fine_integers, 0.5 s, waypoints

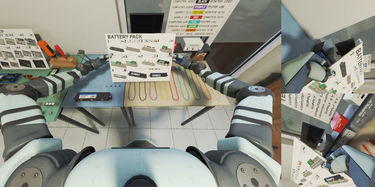R 670 -197 218, 16 94 31, 86 2 -50, 0, tips 13 33 104, 14 42 105, 5 38 53, -8 36 47. L 659 184 224, 19 -94 28, -87 -3 50, 0, tips 13 -29 104, 15 -38 103, 5 -39 55, -9 -37 47. Base. Head 0 58. Camera 125 -1 608, 52 0 -85, 0 -100 0
66967,-19658,21802,-12096,-5420,-10163,0,1335,3340,10411,1414,4200,10509,533,3770,5318,-823,3623,4697,65940,18399,22446,12430,-5412,10459,0,1286,-2945,10404,1503,-3823,10250,533,-3913,5501,-865,-3663,4707,0,0,0,-14,10139

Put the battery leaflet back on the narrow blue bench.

66826,-18968,21973,-12023,-5485,-10102,23,1787,6685,8426,2179,999,8273,535,3775,5313,-818,3548,4753,65888,17992,22595,12414,-5411,10445,0,1756,-6317,8543,2003,-1524,8650,536,-3843,5462,-865,-3644,4722,3299,15113,36,-13,10137
